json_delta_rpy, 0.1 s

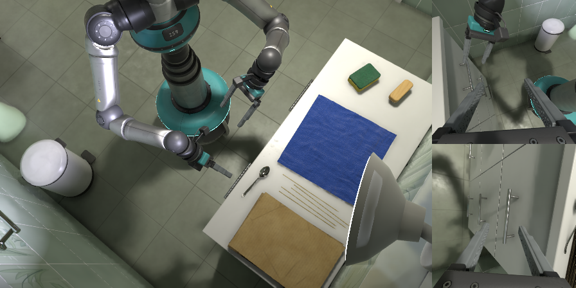R 484 -57 136, 44 39 -81, 74 36 57, 58. L 355 55 245, 11 -63 -77, -98 -18 1, 80. Camera 794 -117 1349, -32 7 -95, 45 89 -9

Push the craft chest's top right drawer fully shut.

{"right": {"position": {"x": -3.0, "y": -2.2, "z": 3.2}, "grip": 1.00}}
